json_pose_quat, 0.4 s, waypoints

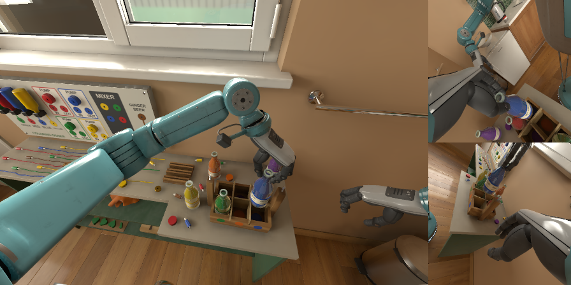R 359 -341 202, 0 0 -100, 62 78 0, 35, tips 15 22 124, 21 72 125, 4 72 125. L 390 -93 286, 0 1 -100, 26 97 1, 18, tips 15 -28 124, 21 -61 126, 4 -61 125. Base. Camera 127 11 639, 72 10 -69, 14 -99 0
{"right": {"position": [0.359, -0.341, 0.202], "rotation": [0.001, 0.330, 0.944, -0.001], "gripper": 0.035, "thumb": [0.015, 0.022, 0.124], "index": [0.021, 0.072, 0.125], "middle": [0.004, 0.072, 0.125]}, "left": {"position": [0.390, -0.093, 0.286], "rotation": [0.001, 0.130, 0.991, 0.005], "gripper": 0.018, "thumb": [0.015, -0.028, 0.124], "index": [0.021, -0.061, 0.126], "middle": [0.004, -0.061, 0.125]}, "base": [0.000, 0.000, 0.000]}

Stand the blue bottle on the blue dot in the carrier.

{"right": {"thumb": [0.016, 0.021, 0.124], "index": [0.021, 0.073, 0.126]}, "left": {"position": [0.392, -0.112, 0.244], "rotation": [0.005, 0.151, 0.989, 0.005], "gripper": 0.003, "thumb": [0.016, -0.044, 0.120], "index": [0.020, -0.051, 0.122], "middle": [0.005, -0.056, 0.123]}}
